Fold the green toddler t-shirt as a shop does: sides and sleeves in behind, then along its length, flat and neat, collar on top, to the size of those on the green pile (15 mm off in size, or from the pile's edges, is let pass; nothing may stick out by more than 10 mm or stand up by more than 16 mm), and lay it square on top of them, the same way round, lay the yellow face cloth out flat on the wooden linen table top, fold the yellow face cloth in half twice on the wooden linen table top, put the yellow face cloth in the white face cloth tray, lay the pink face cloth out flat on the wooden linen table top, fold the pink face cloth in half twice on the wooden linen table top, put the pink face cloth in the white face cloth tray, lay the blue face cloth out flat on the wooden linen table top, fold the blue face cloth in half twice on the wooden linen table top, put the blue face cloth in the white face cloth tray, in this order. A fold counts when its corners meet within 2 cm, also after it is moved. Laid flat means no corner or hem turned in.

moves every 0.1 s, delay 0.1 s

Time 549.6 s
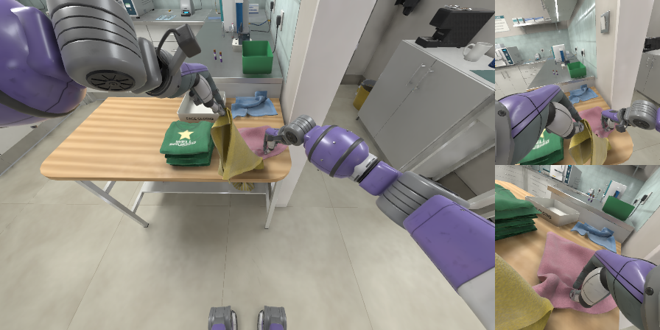C551 R514622368479598498482498598000t517538623i517556624m506544572r490540564e573570284 L479552333543589512507510401000t515456623i516441627m507455563r489457555e388520279 E500552

Rm500500497r500500497
Rm500500497
Rm500500497r500500497
Rm500500497r500501497
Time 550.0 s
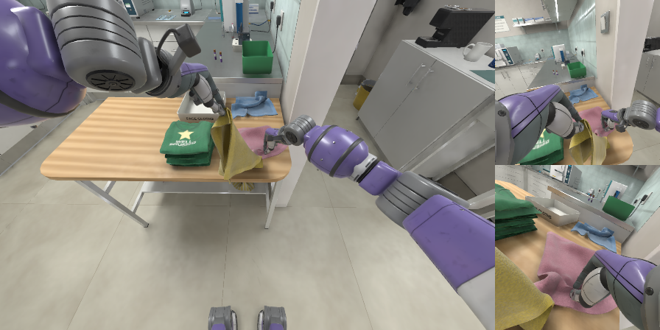C551 R513622368479598498482498598000t516538623i516555624m506544569r490540560e573570284 L479552333543589512507510401000t515456623i516441627m507455563r489457555e388520279 E500552

Rm500500497
Rm500500497r500501498
Rm500500497r500501498
hold
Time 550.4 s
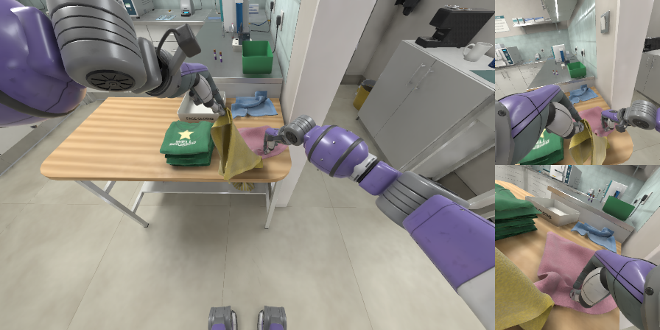C551 R513622368479598498482498598000t516538623i516555624m506544565r490542557e573570284 L479552333543589512507510401000t515456623i516441627m507455563r489457555e388520279 E500552

Rm500501498r500501499
R501505499
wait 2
R501498499 L499500500
R501492499
R501485500 L498499499
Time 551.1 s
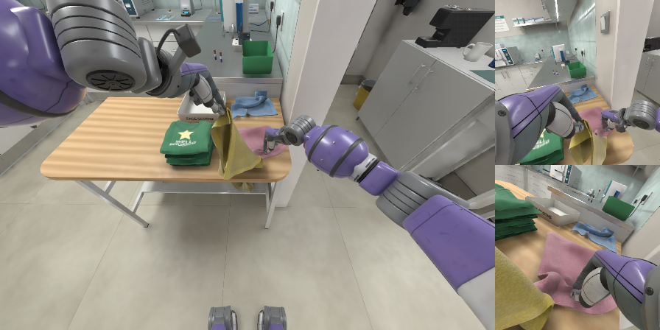C551 R514622367479598498482498598000t516539623i516555624m506545563r490543556e573570284 L479552333543589512507510401000t515456623i516441627m507455563r489457555e388520279 E500552

R500480501 L498499498
R500477500 L497499498
R499476500 L497499498
R500475499500501501500 L497499498500500501500
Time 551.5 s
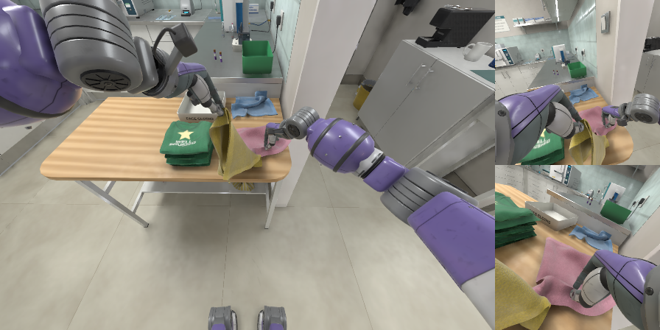C551 R514615367479598498483498598000t516539623i516555624m506545563r490543556e575567285 L478552332543589512507510401000t515456623i516441627m507455563r489457555e387520278 E500552

R501474497 L497499498
R503473493501502501500 L497499498
R503473490501502501500 L497499497
R503472487501502502500 L496499497500501500500
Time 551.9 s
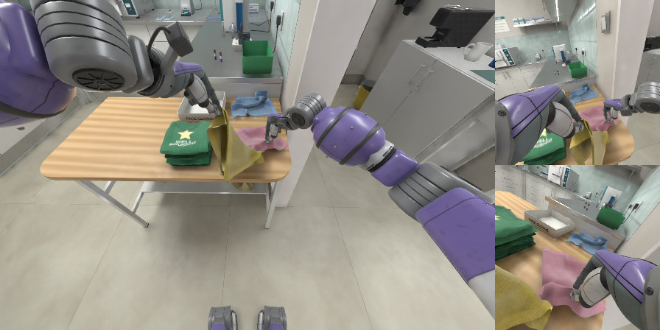C551 R514604366478598499484497599000t516539623i516555624m506545563r490543556e577564285 L477552332543590512507510401000t515456623i516441627m507455563r489457555e386520277 E500552

R504471484e516490496 L496499497
R505472481500502501500e518489494 L496499497
R506471478500502501500 L496499497500500501500
R507471476500502502500 L496499497
